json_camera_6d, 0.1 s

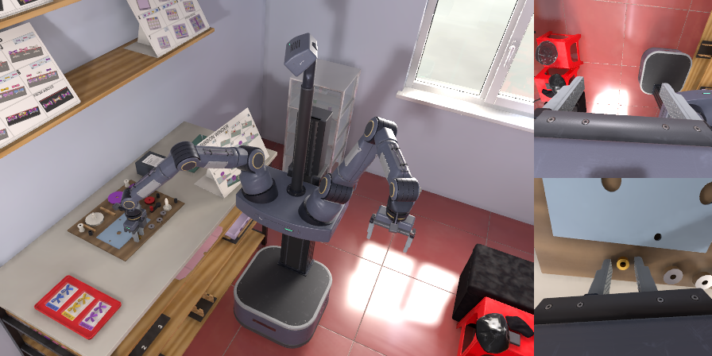R -561 254 1873, -4 77 64, 29 -61 74, 32. L 392 206 1393, -4 77 64, -89 -32 32, 110. Base. Camera 1441, 4 -77 -64
{"right": {"position": [-0.561, 0.254, 1.873], "rotation": [-0.956, -0.216, 0.197, 0.289, -0.606, 0.741], "gripper": 0.032}, "left": {"position": [0.392, 0.206, 1.393], "rotation": [-0.450, 0.560, -0.696, -0.892, -0.317, 0.322], "gripper": 0.110}, "base": [0.000, 0.000, 0.000]}

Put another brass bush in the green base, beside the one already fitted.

{"right": {"position": [-0.561, 0.253, 1.873], "rotation": [-0.956, -0.217, 0.197, 0.290, -0.604, 0.742], "gripper": 0.009}, "left": {"position": [0.392, 0.206, 1.393], "rotation": [-0.450, 0.560, -0.696, -0.892, -0.317, 0.322], "gripper": 0.110}, "base": [0.000, 0.000, 0.000]}
